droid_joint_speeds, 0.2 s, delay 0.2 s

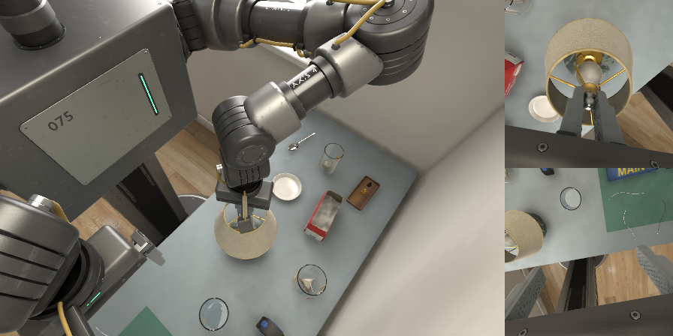R joints 133 29 -95 137 -71 37 -158, 349 -168 439, 0 0 -100, 0 -100 0, 110. L joints 107 9 -108 134 -67 1 151, 347 90 241, 0 0 -100, -89 -46 0, 13. Torso joints 790. Base. Camera 506 -93 840, -31 40 -86, 78 63 1

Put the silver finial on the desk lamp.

[0.01, 0.00, 0.00, 0.00, 0.00, 0.01, 0.00, 0.00, 0.01, 0.01, 0.00, -0.01, 0.01, 0.01, -2.16, 0.91, -0.002, 0.000, 0.000, 0.00]
